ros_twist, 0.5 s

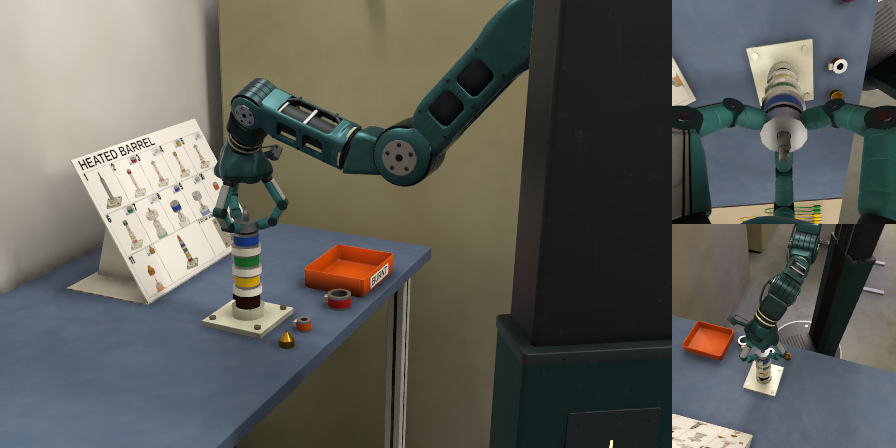R 393 424 172, -1 -1 -100, -94 -35 1, 35, tips 0 -26 135, 22 13 136, -22 13 135. Base. Camera -1011 436 652, 94 -11 -32, -12 -99 0

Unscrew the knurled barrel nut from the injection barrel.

twist: {linear: {x: 0.000, y: 0.000, z: 0.002}, angular: {x: 0.01, y: -0.01, z: 0.66}}
gripper: {position: 0.020}
thumb: {thumb_x: 0.000, thumb_y: 0.000, thumb_z: 0.000}
index: {index_x: 0.000, index_y: 0.000, index_z: 0.000}
middle: {middle_x: 0.000, middle_y: 0.000, middle_z: 0.000}
cmd_vel: {linear: {x: 0.000, y: 0.000}, angular: {z: 0.000}}
